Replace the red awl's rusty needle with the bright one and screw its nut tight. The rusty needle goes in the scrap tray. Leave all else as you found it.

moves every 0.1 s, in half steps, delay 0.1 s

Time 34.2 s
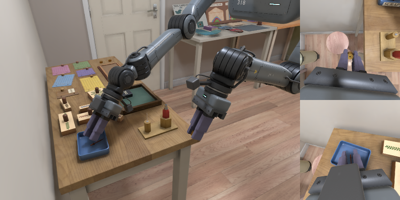C530 R449606374454569445424500564022e532541470 L528595361461589478473511596017e621576414

R500458500e502464500 L498456500e500460500
R500448500e505468503 L500448500e499458496
R502450500e505468503 L500452500e498458498
R500454500e502462500 L500456500e500458500
R500460500e500458500 L500458500e500460502
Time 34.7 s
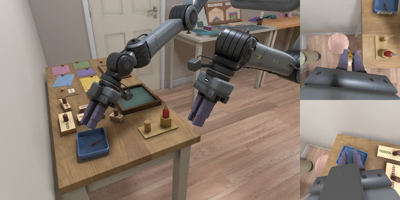C530 R449593374454569445424500564022e533533470 L528582361461589478473511596017e621566413

R500460500e498458500 L500460500e500460502
R500464500e498454500 L502464500e499460504
R500474500e493446496 L500474500e500462510
R500488500e495466497 L500488500e500480508
Le499496504
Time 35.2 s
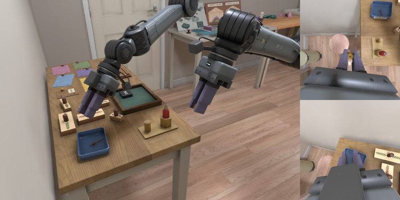C530 R449583374454569445424500564022e532520470 L528573361461589478473511596017e621554414

hold
hold
hold
R523502507504496499500
R550504513509494496500
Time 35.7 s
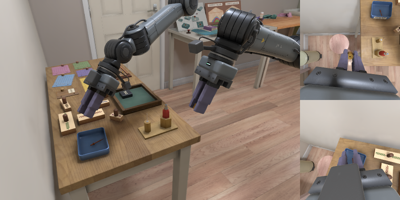C530 R449583374454570445423500564022e532519470 L528573361461589478473511596017e621554414

R577508520512492492500
R593504524512490490500
R601508527514488491500 L498500500500500502500
R603508526515486489500 L500500500
R603508526515486489500
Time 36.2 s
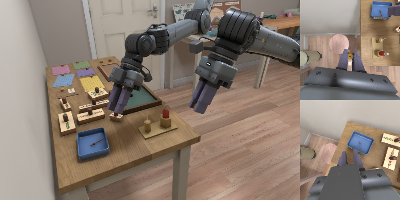C530 R473585381465579450418499557022e549539477 L528573361460589478473511596017e621554415

R597512526514488491500
R575534530510492492500e527534538
R551554531505494495500e514530542
R527558528e507524536
R515546517
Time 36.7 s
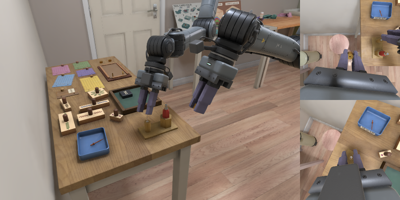C530 R493594389474585455413500549022e559549487 L528573361460589478473511596017e621554415

R506526509
hold
hold
hold
R500500498502500500478
hold
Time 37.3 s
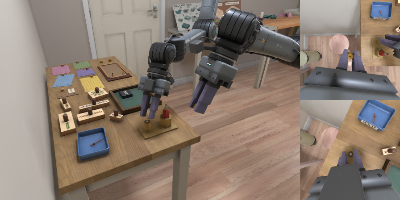C530 R494599390474585454413500549022e560551490 L528573361460589478473511596017e621554415

hold
hold
hold
hold
R500498500
R500492500
